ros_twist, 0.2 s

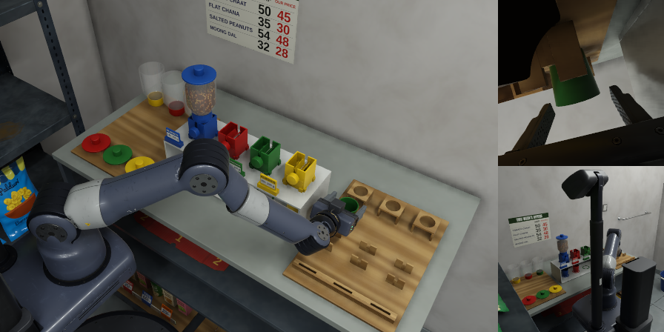R 614 -467 76, 95 0 -30, 0 100 0, 79. Base. Camera -262 -751 1053, 59 42 -69, 58 -81 1

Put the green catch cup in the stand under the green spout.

twist: {linear: {x: 0.001, y: 0.000, z: -0.055}, angular: {x: 0.00, y: 0.00, z: 0.00}}
gripper: {position: 0.079}
cmd_vel: {linear: {x: 0.000, y: 0.000}, angular: {z: 0.00}}
